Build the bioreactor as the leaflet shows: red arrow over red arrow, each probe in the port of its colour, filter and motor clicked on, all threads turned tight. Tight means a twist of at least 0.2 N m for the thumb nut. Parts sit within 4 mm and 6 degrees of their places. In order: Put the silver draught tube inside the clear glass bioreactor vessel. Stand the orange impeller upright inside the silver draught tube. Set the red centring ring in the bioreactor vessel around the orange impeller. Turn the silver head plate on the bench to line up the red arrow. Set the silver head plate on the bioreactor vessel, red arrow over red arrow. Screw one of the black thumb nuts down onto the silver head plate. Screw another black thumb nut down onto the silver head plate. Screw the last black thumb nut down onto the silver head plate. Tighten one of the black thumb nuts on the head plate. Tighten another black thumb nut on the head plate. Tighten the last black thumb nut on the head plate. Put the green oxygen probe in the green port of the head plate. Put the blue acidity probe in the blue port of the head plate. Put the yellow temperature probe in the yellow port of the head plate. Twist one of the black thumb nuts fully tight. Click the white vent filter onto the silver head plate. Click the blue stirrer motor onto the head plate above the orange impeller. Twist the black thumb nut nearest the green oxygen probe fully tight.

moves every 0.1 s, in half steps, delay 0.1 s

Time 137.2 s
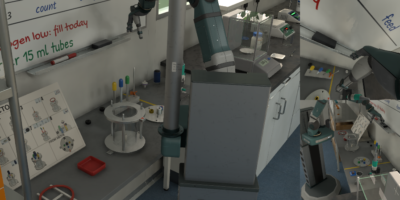C527 R484636698499600499450500587096t515488623i521606624m504606625e547572600

hold
Rm500498500
Ri498500500m500481499
Ri496500500m500456485
Ri495500500m501444462
Ri496500500m502456455
Rm502480467
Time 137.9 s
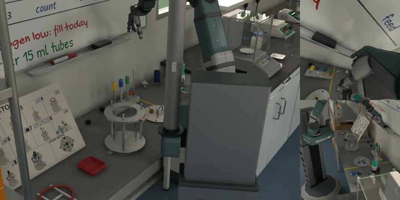C527 R484636698499600499450500587077t515488623i517605624m505555602e547572600

Rm501495485
Rm501498493
Rm500500495
R500494500
R500482500m500500498e500482500
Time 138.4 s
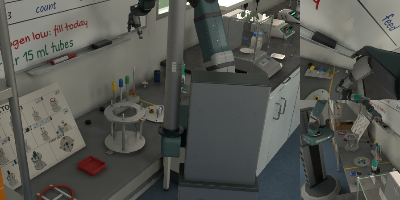C527 R484636698499600499450500587072t515488623i516605624m506544575e547572600

R500464500e500464500
R502450500e500452500
R502444500e500454500
R500448500e500456500
R500456500e500456500
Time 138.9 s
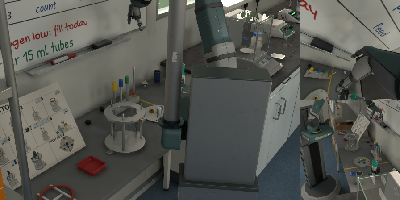C527 R484625698499600499450500587072t515488623i516605624m506543574e547563600

R500466500e500456500
R500480500e498466502
hold
R500500500
hold
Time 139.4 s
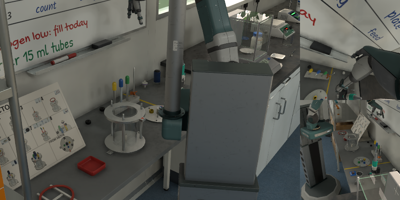C527 R484620698499600499450500587072t515488623i516605624m506543574e547554600

hold
R504498501t500501501i500498501
R522506506500504500500t500512501i500484501
R543516512500508500500
R567536517500512500500t500512501
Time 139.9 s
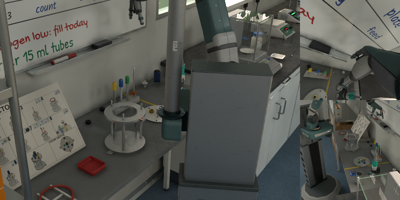C527 R487621699499600499452500588063t515492624i516596626m506543574e547555600

R582554522500514500500t500508500
R591568527500516500500t500501499i500499500
R591572527500518500500t500502501i500493501m500500499
R591572527500518500500t500502500i500500501m500500501
R593572526500518500500
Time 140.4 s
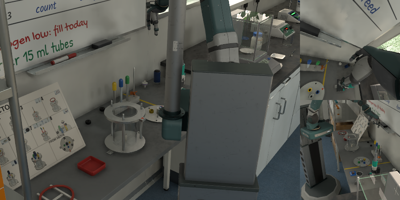C527 R507636705499600500464500593048t515502625i516586625m506543574e552554601

R593574526500516498500m500500501
R593576526500516498500t500500499
R591576527502516500500
R591576525502518500500
R591576525500518500500
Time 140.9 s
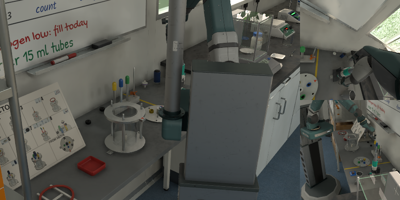C527 R529655711499600500479500598047t515504624i516589626m506543575e556557609

R591576525500516500500
R591578525500516498500
R589576525500516500500
R589578525502516500500
R589578525502516500500
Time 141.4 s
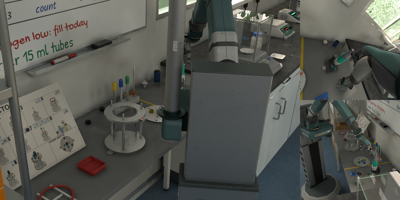C527 R552675717499600499494501600047t515504624i516589626m506543575e562565620

R588578523502514500500
R586580524500514500500
R584580522500514500500
R578580521500514500500
R562570516502510500500
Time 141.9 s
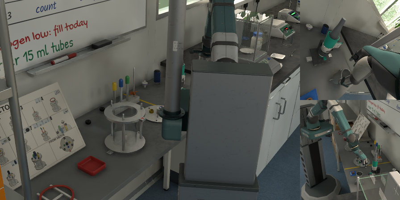C527 R573695723499600499507501600047t515504624i516589626m506543575e570577633

R545554509502506500500
R523530504
hold
R502500502500500500500
R502498500
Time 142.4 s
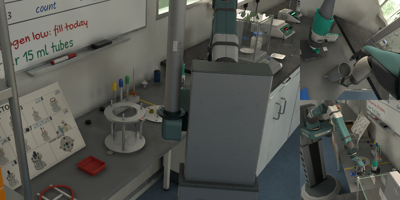C527 R580705725500600500511500599047t515504624i516589626m506543575e575586638

hold
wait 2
R500512502
R500526502
R500534502
R500532500
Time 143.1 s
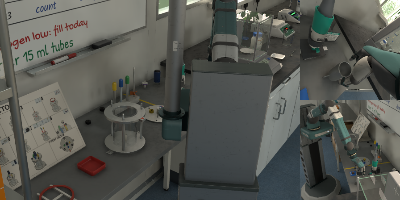C527 R580707725500600500511500599047t515504624i516589626m506543575e575587639

R500518500
R500508500
hold
hold
Rt500506500i500497499
hold
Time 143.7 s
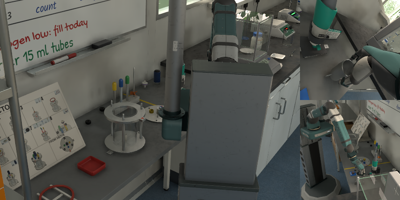C527 R580712725500600500511500599047t515504624i516589626m506543575e575591641

Ri500497499
Rt500505500i500494500
Rt500504500i500494500
Rt500504500i500494500
Rt500503500i500495500
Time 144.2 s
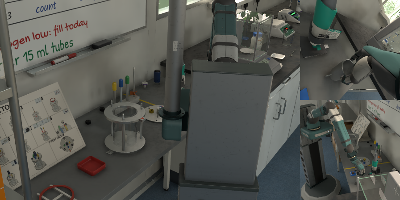C527 R580712725500600500511500599036t515511624i516582625m506543575e575591641

Rt500503500i499500500
Rt500499500i500499500
Rt500508499i500491499m500500498
Rt501516498i502482498m500500497
Rt501522496i502477496m500500497
Rm500500497
Rt502524496i502478496m500500497
Rm500500497
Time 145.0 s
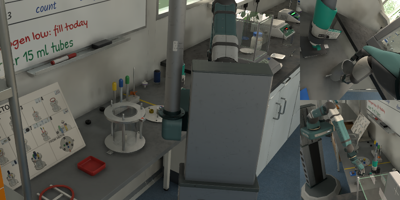C527 R580712725500600500511500599031t515514624i515577625m506543571e575591641

Rm500500497
Rm500500497
R498496498
R492482491500498500500i502477495m500500497
R480462480500496500500
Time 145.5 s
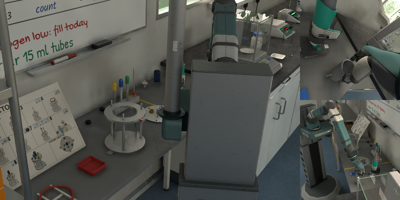C527 R580711725500600500511500599031t515515624i516578625m506543567e575590641

R461450457500492500500
R443444440500490500500m500501498
R431446428500488500500
R426446425500486500500
R426450423498486500500
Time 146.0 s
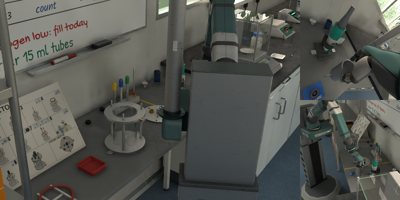C527 R570700714500600501504499600031t516515624i515578625m506544564e570577632

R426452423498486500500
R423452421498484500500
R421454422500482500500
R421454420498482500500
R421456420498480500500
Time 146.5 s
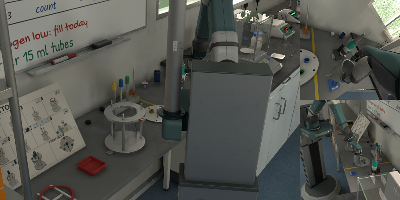C527 R551688695500600501490499600031t516515624i515578625m506544563e562562617

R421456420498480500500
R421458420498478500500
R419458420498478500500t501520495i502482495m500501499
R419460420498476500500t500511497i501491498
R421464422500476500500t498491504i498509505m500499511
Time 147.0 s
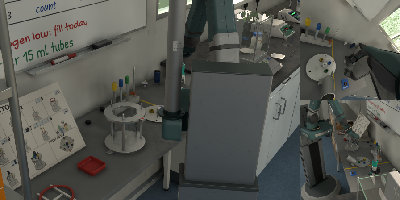C527 R532677675500600500472500596000t517537620i517555620m506545563e558552599

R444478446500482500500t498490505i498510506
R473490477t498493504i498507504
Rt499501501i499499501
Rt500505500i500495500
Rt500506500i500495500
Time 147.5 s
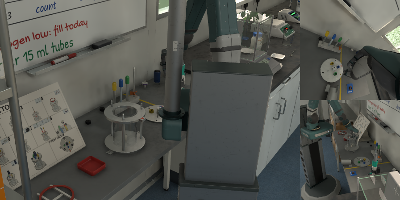C527 R522672664500600501461500592005t515532624i516561626m506544574e557549589

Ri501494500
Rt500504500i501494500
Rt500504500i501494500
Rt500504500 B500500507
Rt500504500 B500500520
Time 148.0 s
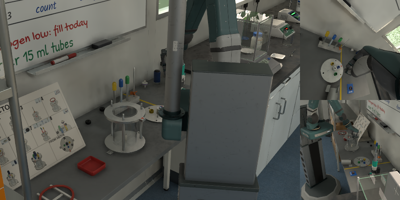C527 R522672664500600500461500592000t515538624i516554626m506544574e557549589

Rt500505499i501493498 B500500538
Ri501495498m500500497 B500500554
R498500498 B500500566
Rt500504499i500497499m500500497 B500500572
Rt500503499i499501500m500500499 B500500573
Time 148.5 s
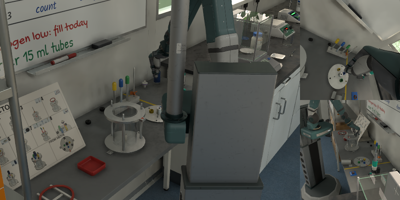C527 R509672658500600500450500587000t515539625i517550625m506544573e552549588

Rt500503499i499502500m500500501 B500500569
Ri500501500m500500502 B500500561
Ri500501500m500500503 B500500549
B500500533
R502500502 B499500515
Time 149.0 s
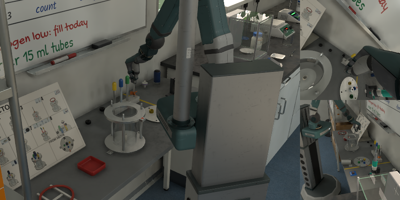C527 R483672640500600500430500571000t515538625i517550625m506544573e544549584

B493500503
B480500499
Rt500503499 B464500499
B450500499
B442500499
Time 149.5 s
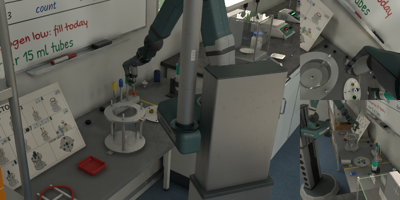C527 R483672632500600500428500570000t515538625i517550625m506544574e545549576

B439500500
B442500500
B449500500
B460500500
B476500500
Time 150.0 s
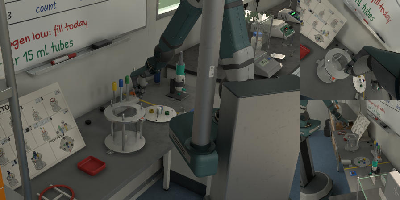C527 R493672603500600501428500570000t515538625i517550625m506544574e554549549

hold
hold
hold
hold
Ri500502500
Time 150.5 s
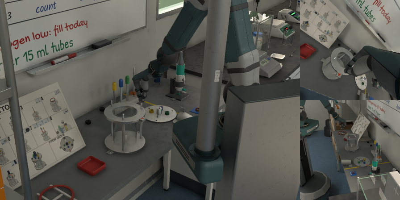C527 R494672598500600500428500570000t515538625i517550625m506544574e556549543

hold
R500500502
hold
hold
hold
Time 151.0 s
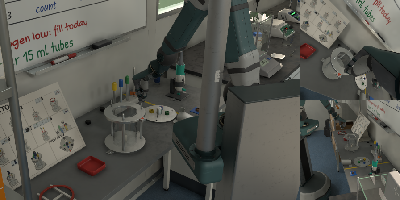C527 R494672598500600500428500570000t515538625i517550625m506544574e556549543

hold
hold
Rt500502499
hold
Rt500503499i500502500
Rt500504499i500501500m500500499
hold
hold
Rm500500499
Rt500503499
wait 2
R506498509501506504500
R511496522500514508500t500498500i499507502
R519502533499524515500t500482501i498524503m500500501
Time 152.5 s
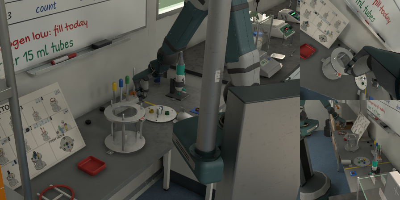C527 R495672598499600501429499571000t515538625i517550625m506544572e556549543

R524510540499528516500t500468500i498535502m500500502
R529518545500532520500t500467499i499535499
R532522547500532520500
R533524544502532522500t500490499i500513497
R535526544502532522500t500497500i500505498
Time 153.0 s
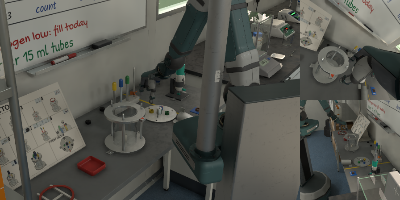C527 R500674608484599502449490586044t515506625i515586627m506544574e555551548

R537528542502532522500i500501499
R539528541503532524500t501501500
R538528539503530524500
R538530539503530524500i500499500
R540532539503530524500t500501500
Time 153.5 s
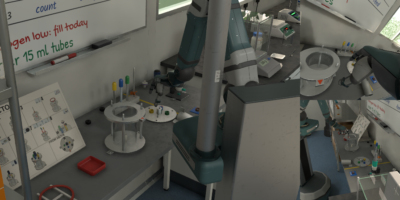C527 R508681619466593510478481596048t515504624i515590625m506544574e552556560

R542532537503530526500
R542532535503528526500
R544534534505528527500
R543536532505528527500
R545536532505526527500
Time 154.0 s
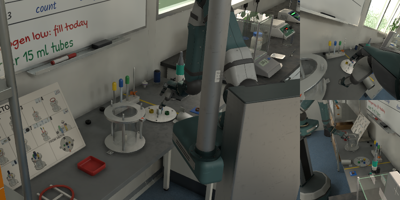C527 R516688627451584522504478597047t515504624i516589625m506544574e550566576

R545536530505526527500
R546536527506526529500
R546538527508524529500
R548540527508524529500
R550540525508524531500
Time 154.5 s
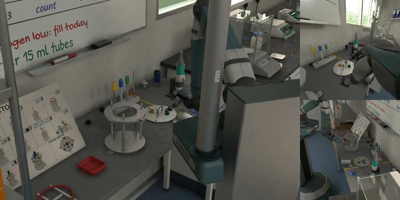C527 R527697636437567540535478591047t515504624i516589625m506544574e552583592

R549540523508522531500
R551542520510522531500
R551544520510522531500
R553544518513520532500
R555544518513520532500
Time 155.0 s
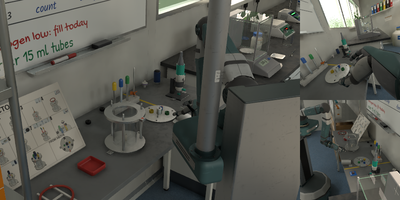C527 R539707642432545558557484580047t515504624i516589625m506544574e557604604

R556546515513518532500
R556548513513518532500
R557552509514516532500
R556552507514516530500
R548548505511512524500
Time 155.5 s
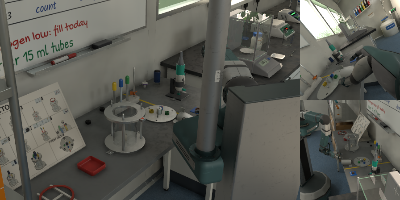C527 R553718646433517572572494569047t515504624i515589625m506544574e565628610

R535542501507508517500
R520526500504504509500
hold
hold
R502500500
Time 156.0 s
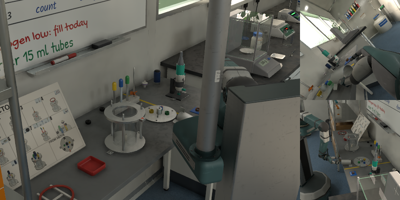C527 R560726647436503577577500564047t515504624i515589625m506544574e570641610

hold
R500500500500500500500
R497506505
R492518512502498502500
R487524519
R484522522502496502500
R485516519
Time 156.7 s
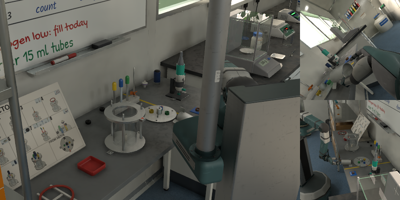C527 R559729649436502577577500564047t515504624i515589625m506544574e570644609

hold
hold
hold
R500500500
Rt500505500i500495500
hold
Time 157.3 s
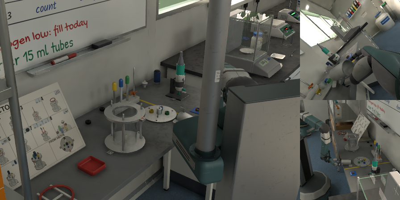C527 R557731652435502576576500565047t515504624i515589625m506544574e568646609

Ri500495500
Rt500504500i500495500
Rt500504500i500495500
Rt500504500i500495500
Rt500504500i500495500
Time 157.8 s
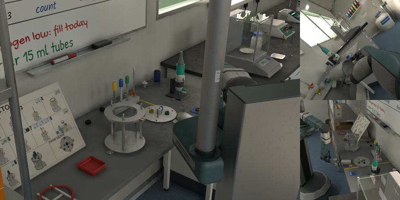C527 R557731652435502576576500565036t515511624i516581625m506544574e568646609

Ri500495500
Rt500506500i500493500m500500499
Rt501515498i501485498m500500497
Rt502523497i502479496
Rm500500497
Rt502525496i502477495m500500497
Rm500500497
Rm500500497
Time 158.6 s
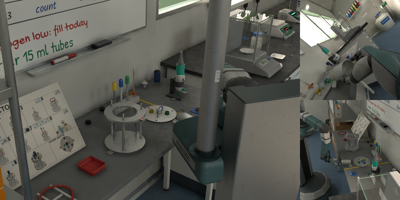C527 R557731652435502576576500565032t515513625i516577626m506544571e568646609

Ri502477495m500500497
hold
R500498500498500498500m500500497
R500492498493500493500
R499486496488500490500m500500497
R501482496485500489500
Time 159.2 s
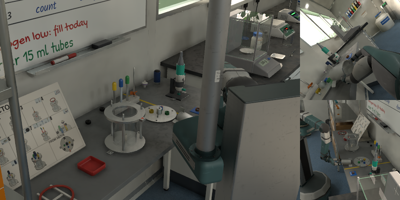C527 R557731652435503576576500565032t515514625i515577625m506544566e568644609

R501482496485500487500
R500482498485498487500m500501499
R498484498485498487500
R498484498485498487500
R498484498487498486500
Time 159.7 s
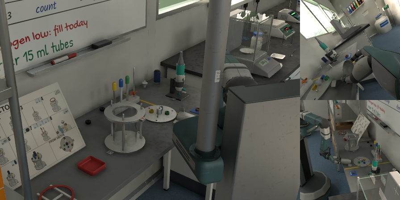C527 R557727651436521573575500566032t515514625i515577625m506545563e569632610

R498482500487498488500
R498482500485496489500
R498482500485496487500
R498484500487496486500
R498484502487496486500
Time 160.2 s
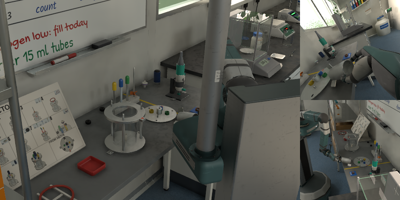C527 R557724650437536569574500568032t515514625i515577625m506545563e569619610

R497484505485496487500
R497484505485494487500
R497484505487494488500
R497484505487494488500
R497484507487494486500
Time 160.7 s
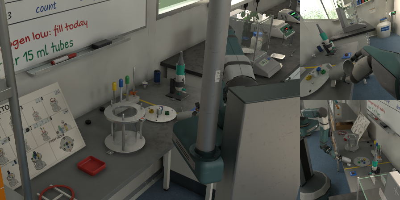C527 R556720651440552560570499571032t515514625i515577625m506545563e568608607

R497486507487492486500
R495488507487492486500
R495488507489492488500
R495488507489492488500
R495488507489492486500
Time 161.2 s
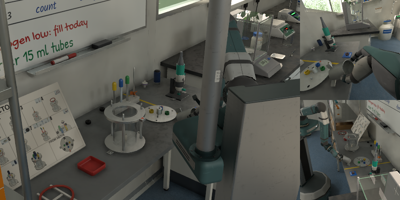C527 R555717652443565550565499576032t515514625i515577625m506545563e568597604

R495488507489490486500
R496488509489490486500
R494490509489490488500
R494492509489490488500
R493492507491490487500
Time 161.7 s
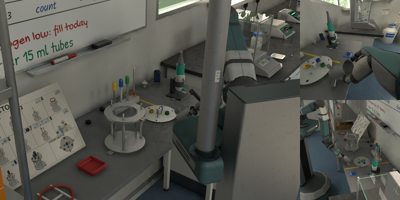C527 R554715654448576539559499581032t515514625i515577625m506545563e568590600

R493492507491488487500
R495492505494490489500
R496496503
hold
hold
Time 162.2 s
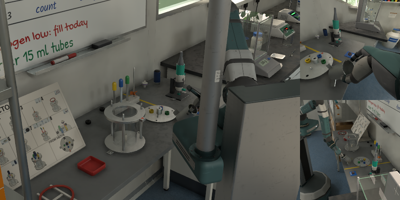C527 R553713655452582530552499585032t515514625i515577625m506545563e567586597

hold
R497498505495496495500
R495494507494490489500
R494494509493488487500
R493494507491488487500
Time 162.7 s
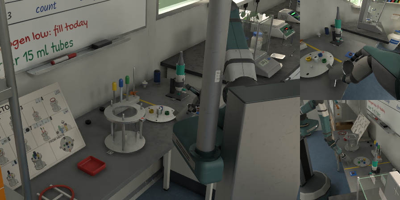C527 R553713656455585526548499588032t515514625i515577625m506545563e567584596

R491494508493488487500
R491496508493486487500
R491498506494486489500
R491496508494486489500
R489496508496486489500
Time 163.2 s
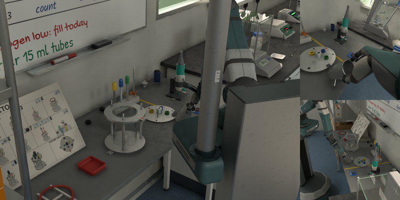C527 R551712657462591516538499593033t515513625i515577625m506545563e566582595

R489498508496486489500
R491498506496486489500
R491498506496484489500t501524495
R489500506496484489500
R489500506498484488500
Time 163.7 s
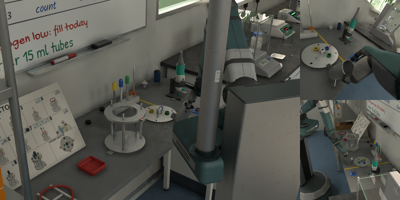C527 R549711659470595508525499597032t515514625i515577625m506545563e565580594

R489500506498484488500
R489500506496486489500
R489500504498486490500
R489502504498484490500
R489502504498484488500
